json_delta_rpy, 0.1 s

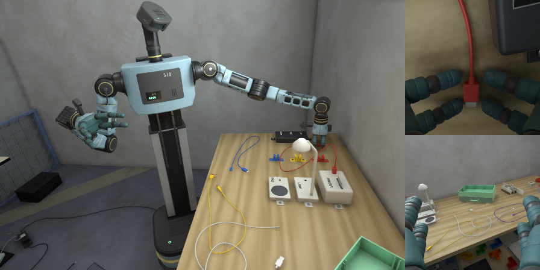R 461 -206 341, 73 68 -6, 67 -73 -11, 112, tips 19 -66 131, 19 66 131, -19 66 131, -19 -66 131. L 324 704 -7, 0 1 -100, -78 62 0, 19, tips 19 18 109, 19 -18 109, -19 -18 109, -19 18 109. Base. Camera 1203 -48 617, -89 17 -43, 24 96 -11

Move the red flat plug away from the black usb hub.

{"left": {"position": {"x": 0.6, "y": 0.3, "z": 0.6}, "grip": 0.13, "thumb": {"thumb_x": 0.0, "thumb_y": -5.8, "thumb_z": -0.1}, "index": {"index_x": 0.0, "index_y": 5.3, "index_z": -0.2}, "middle": {"middle_x": 0.0, "middle_y": 5.1, "middle_z": 0.1}, "ring": {"ring_x": 0.0, "ring_y": -4.6, "ring_z": 0.1}}}
